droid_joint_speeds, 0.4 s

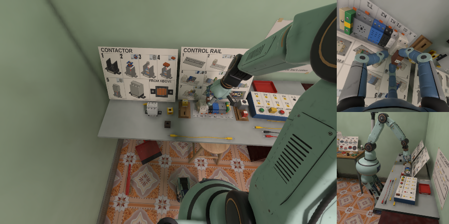R joints 4 18 116 18 31 -110, 455 3 113, 15 14 -98, -2 99 14, 30, tips 0 -20 145, 22 11 146, -23 11 146. Torso joints 288. Base. Camera 39 212 673, 51 2 -86, 4 -100 0

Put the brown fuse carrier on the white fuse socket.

[0.11, 0.21, -0.01, 0.22, -0.18, -0.31, 0.89, 0.000, 0.000, 0.000, 0.000, 0.000, 0.000, 0.000, 0.000, 0.000, 0.000, 0.000, 0.000, 0.000]
